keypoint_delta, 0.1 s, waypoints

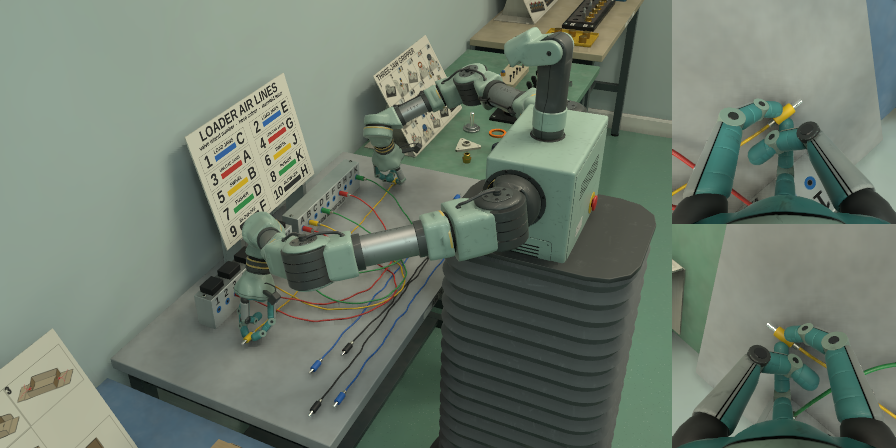R 117 1133 2006, 21 91 37, -44 42 -79, 17, tips 0 27 100, 11 3 143, -11 2 143. L -256 1133 1326, -20 91 -37, -44 -42 -79, 19, tips 0 -29 102, 12 -4 144, -11 -3 144. Base. Camera 1160, -3 54 84, 100 5 0

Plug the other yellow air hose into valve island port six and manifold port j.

R530447481493506489505495510t500501500i485498492m515498492 L530447489504507512492494490t500500501i484502492m515501492 B500500500
